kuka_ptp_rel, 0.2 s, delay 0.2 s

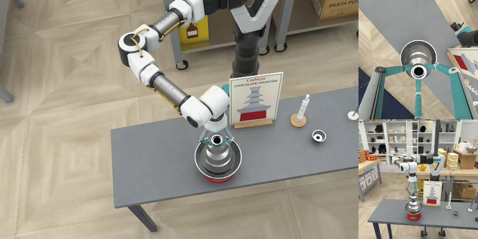R joints 106 59 -104 93 -82 89 105, 528 -302 286, 0 1 -100, -29 96 0, 37, tips 0 -23 199, 22 13 199, -22 13 199. Torso joints 421. Base. Camera 1087 -431 1519, -49 1 -87, 21 97 -11

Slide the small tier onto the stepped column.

PTP_REL {A1 -0.63, A2 0.07, A3 -0.10, A4 0.14, A5 -0.37, A6 -0.65, A7 0.08}
GRIP(22.4)
